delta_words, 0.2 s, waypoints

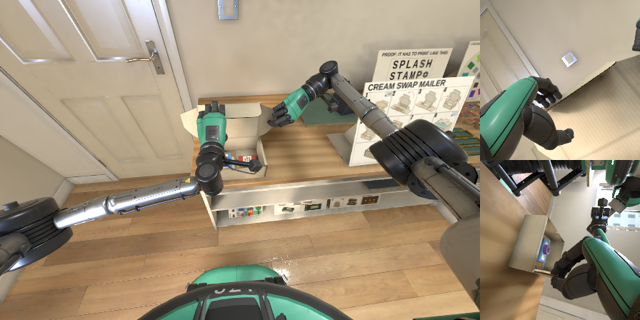R 120 364 472, -68 68 27, -37 0 -93, 0, tips 15 36 124, 22 48 124, 5 52 125, -10 43 56, -22 42 51. L -59 322 405, -5 58 82, 3 82 -58, 57, tips 14 -14 124, 21 -86 122, 4 -87 123, -12 -84 120, -28 -79 109. Base. Head -4 45. Camera 1310, 1 78 63, 100 -1 0

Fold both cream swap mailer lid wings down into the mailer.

R right 0 tipaway 0t503519493i498492496m501492496r500500500l500500500 L left 1 down 10 near 1 tipnear 5 close 2t500500500i500508503m500498499r500504501l501497499 B500500500
